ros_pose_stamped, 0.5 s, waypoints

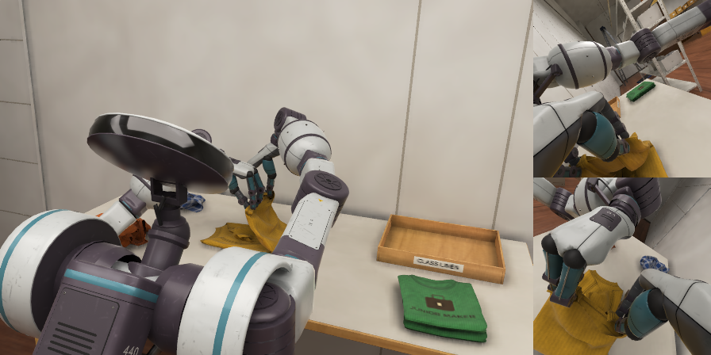R 930 134 961, 0 -18 -98, 0 98 -18, 0, tips 20 43 154, 29 63 155, 6 64 154. L 803 124 961, 3 -36 -93, -5 93 -36, 0, tips 21 -45 154, 29 -65 155, 5 -64 155. Base. Camera -482 -473 1487, 88 37 -30, 40 -92 3
right_pose: {position: {x: 0.9299, y: 0.1343, z: 0.9609}, orientation: {x: 0.001, y: -0.996, z: 0.090, w: 0.002}}
right_gripper: {position: 0.0000}
right_thumb: {thumb_x: 0.0203, thumb_y: 0.0430, thumb_z: 0.1540}
right_index: {index_x: 0.0287, index_y: 0.0627, index_z: 0.1547}
right_middle: {middle_x: 0.0062, middle_y: 0.0642, middle_z: 0.1538}
left_pose: {position: {x: 0.8027, y: 0.1244, z: 0.9606}, orientation: {x: -0.028, y: 0.983, z: -0.183, w: 0.008}}
left_gripper: {position: 0.0000}
left_thumb: {thumb_x: 0.0207, thumb_y: -0.0446, thumb_z: 0.1540}
left_index: {index_x: 0.0287, index_y: -0.0654, index_z: 0.1552}
left_middle: {middle_x: 0.0050, middle_y: -0.0644, middle_z: 0.1550}
base: {forward: 0.0000, left: 0.0000, turn_left: 0.000}

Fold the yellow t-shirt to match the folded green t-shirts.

right_pose: {position: {x: 0.9276, y: 0.1593, z: 0.9478}, orientation: {x: -0.013, y: -0.996, z: 0.091, w: 0.004}}
right_thumb: {thumb_x: 0.0237, thumb_y: 0.0660, thumb_z: 0.1464}
right_index: {index_x: 0.0286, index_y: 0.0490, index_z: 0.1490}
right_middle: {middle_x: 0.0059, middle_y: 0.0587, middle_z: 0.1509}
left_pose: {position: {x: 0.8008, y: 0.1497, z: 0.9488}, orientation: {x: -0.028, y: 0.979, z: -0.200, w: 0.008}}
left_thumb: {thumb_x: 0.0228, thumb_y: -0.0652, thumb_z: 0.1472}
left_index: {index_x: 0.0288, index_y: -0.0511, index_z: 0.1496}
left_middle: {middle_x: 0.0065, middle_y: -0.0575, middle_z: 0.1516}
